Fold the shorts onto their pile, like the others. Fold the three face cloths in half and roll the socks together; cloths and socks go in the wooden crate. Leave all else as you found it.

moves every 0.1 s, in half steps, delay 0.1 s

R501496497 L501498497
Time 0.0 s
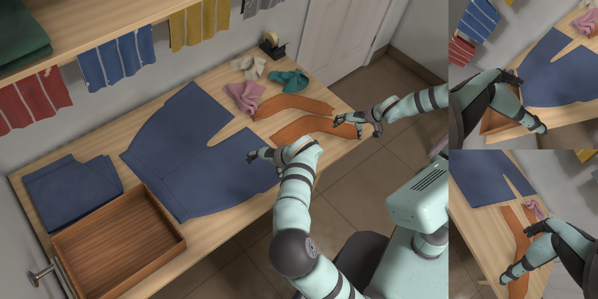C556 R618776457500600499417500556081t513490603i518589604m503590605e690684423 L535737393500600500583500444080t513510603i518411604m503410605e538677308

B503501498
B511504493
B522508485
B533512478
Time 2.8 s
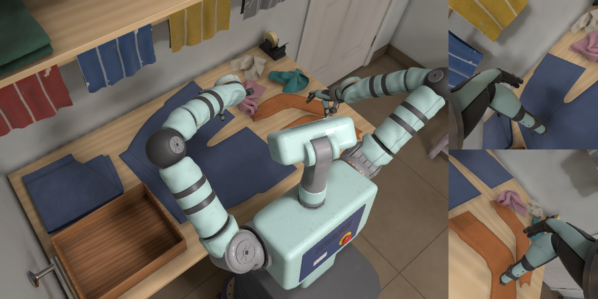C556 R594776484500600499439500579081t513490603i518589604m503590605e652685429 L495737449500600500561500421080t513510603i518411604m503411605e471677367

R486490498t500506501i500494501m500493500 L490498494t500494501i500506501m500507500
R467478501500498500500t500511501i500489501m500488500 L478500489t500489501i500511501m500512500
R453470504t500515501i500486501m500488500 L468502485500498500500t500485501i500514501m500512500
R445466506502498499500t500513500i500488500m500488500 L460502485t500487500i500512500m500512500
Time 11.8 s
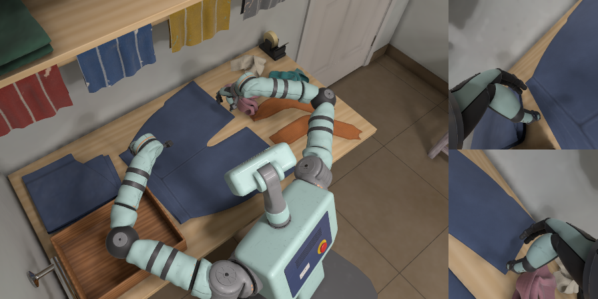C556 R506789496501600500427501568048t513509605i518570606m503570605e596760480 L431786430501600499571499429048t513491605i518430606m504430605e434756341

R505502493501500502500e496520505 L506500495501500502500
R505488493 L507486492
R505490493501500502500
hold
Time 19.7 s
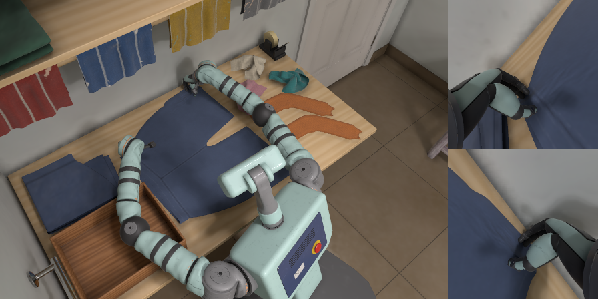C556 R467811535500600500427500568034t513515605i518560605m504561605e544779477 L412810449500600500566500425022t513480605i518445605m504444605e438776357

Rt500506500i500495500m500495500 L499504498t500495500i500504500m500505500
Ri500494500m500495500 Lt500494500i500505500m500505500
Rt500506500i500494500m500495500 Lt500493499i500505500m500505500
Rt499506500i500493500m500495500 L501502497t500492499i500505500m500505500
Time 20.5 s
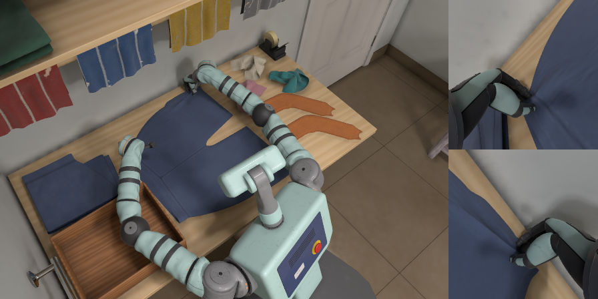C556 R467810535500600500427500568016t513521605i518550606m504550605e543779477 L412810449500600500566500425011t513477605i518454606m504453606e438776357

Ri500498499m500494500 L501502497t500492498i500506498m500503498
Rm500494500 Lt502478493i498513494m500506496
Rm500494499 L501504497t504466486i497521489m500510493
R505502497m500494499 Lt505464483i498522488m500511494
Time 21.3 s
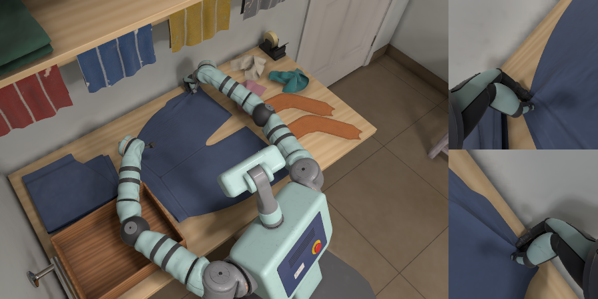C556 R467810535500600500427500568002t514526604i518543604m504539604e544779477 L412810449500600500566500425002t512474604i518459605m506459604e438776357

Rt503531484i497483490 Lt505465482
Rt503532484i498482490 L499504498t505464482i496524486m500511494
Ri498481490m501490495
R504504498
R502506499t504533483i498480489m501489494 Lm501512494
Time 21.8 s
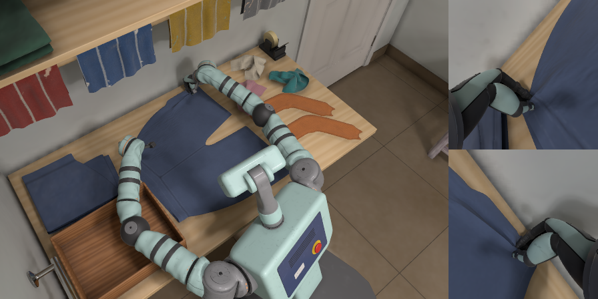C556 R467811535500600500427500568000t514528604i518542604m504539604e543779477 L412810449500600500566500425002t512473604i518458605m504459604e438776357

R502506499i498480489
L499506498
Ri498480489
Ri498480489 Li496525485
R502504499t503534483 L499504498
Ri498480488m501489494
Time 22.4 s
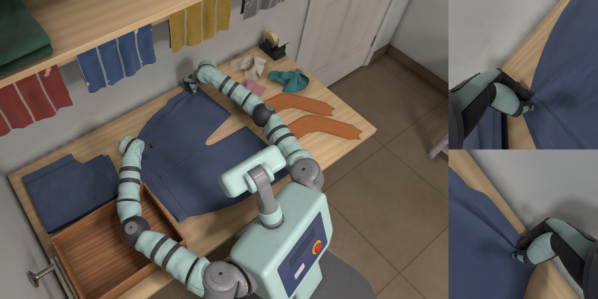C556 R467811535500600500427500568000t514527604i517540604m504538604e543779477 L412810449500600500566500425001t512473604i518459605m503460605e438776358

Rt503535482
Ri498479488
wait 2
Rt503536482
hold
R503504496
hold
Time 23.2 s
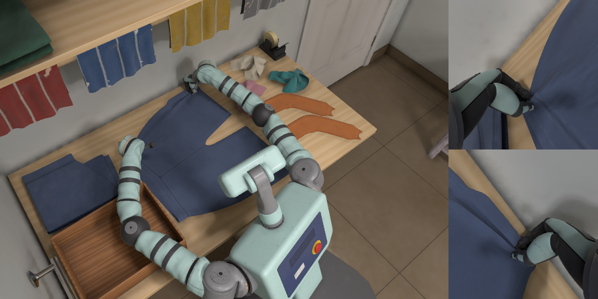C556 R467810535500600500427500568000t514527605i517540605m504537604e543779477 L412810449500600500566500425001t512473604i518459605m503460605e438776358

R502504499
hold
hold
hold
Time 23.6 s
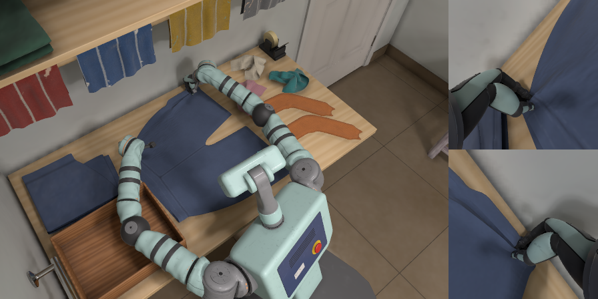C556 R467810535500600500427500568000t514528605i517540605m504537604e543779477 L412810449500600500566500425001t512473604i518459605m503460605e438776358

hold
Rt503536481
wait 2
R504492495 L500496496
R506480495 L502488495
R508468494i497478487 L504480491
R511460487 L507472487
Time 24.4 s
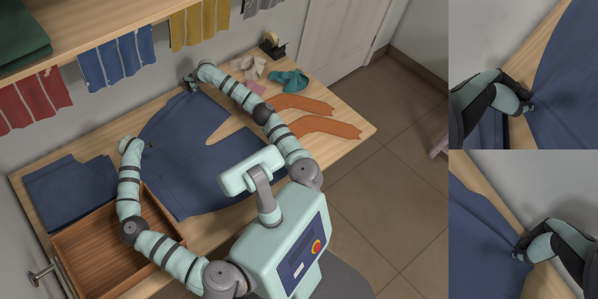C556 R467808535501600500427501568000t515528605i517541605m504537604e544778477 L412809449500600500566500425001t512473605i518458605m503460605e438775357

R516458483 L509470486
R518462482 L510472488
R517466480 L510474488
R517470477 L510478486
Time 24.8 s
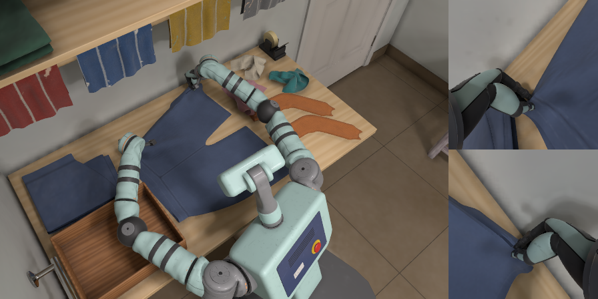C556 R470800532500600500427500568000t515528605i518541605m504537605e548776479 L414803447500600500566500425001t512473605i518459605m503460605e437773355

R517474477 L510480486
R517480480 L509484486
R511488487 L504490491
hold
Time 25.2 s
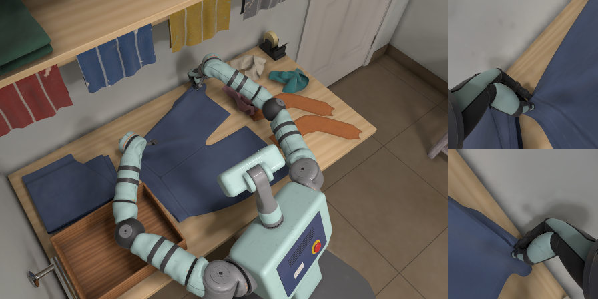C556 R474795528500600500427500568000t515528605i518541605m504537605e553776481 L416799444500600500566500425001t512473605i518459605m503460605e436771353

hold
hold
hold
hold
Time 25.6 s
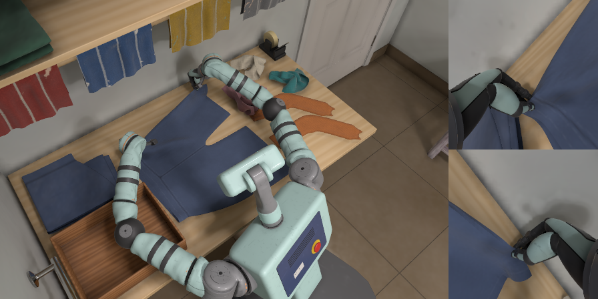C556 R474795528500600500427500568000t515529605i518541605m504537605e554775481 L416799444500600500566500425001t512473605i518459605m503460605e436770353

R501498497
hold
R501496497
hold
hold
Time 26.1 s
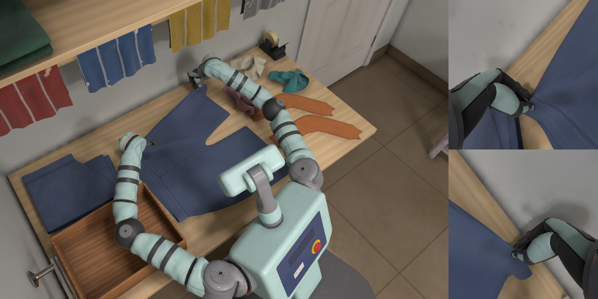C556 R474795529500600500427501568000t515529604i518541605m504537605e553775481 L416799444500600500566500425001t512473605i518459605m503460605e436770353

hold
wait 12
R508484489503500501500 L505492493503500501500
R515468481504500503500 L511486490504498503500
R521456475505500504500 L514482488504498503500
